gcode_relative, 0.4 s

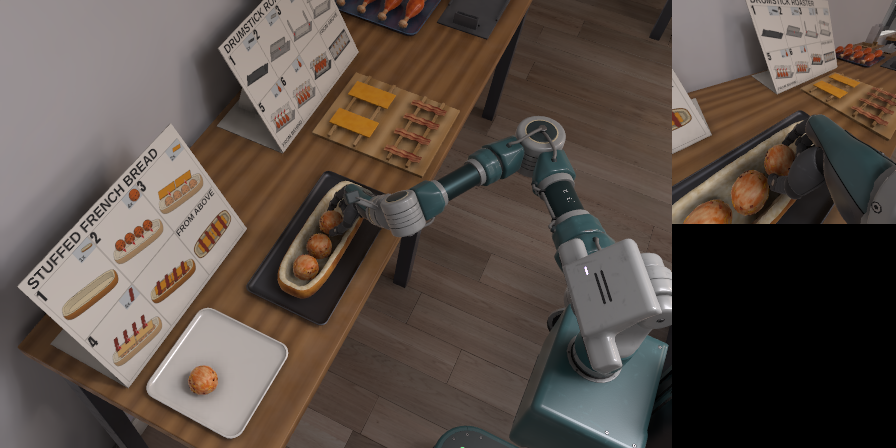R 593 -195 60, 47 30 -83, 54 -84 0, 29, tips 16 16 124, 15 75 125, 6 45 63, -10 42 56, -22 42 51. Base. Camera 227 545 1212, 25 -52 -82, -88 -47 3

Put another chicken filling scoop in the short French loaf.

G91 G1 X0.6 Y1.1 Z-10.3 A0.0 B0.0 C0.0 S14.3
